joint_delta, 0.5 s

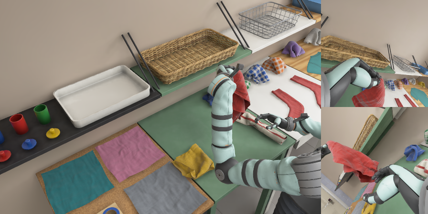R joints 1 22 -21 112 114 -28 14, 410 -55 165, 4 99 11, 100 -4 1, 42, tips 13 12 104, 18 67 106, 4 68 105. L joints 52 16 4 116 84 -100 101, 520 53 429, 0 -94 -34, -100 0 0, 0, tips 12 -35 104, 19 -40 105, 4 -37 103. Torso joints 238. Base. Camera -69 796 1028, 64 -42 -65, -58 -81 -4

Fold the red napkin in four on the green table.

R461422479535176658565498t500501500i500500500m500498500 L501500500500501500501500t503481492i496512495m500503498 B500500500
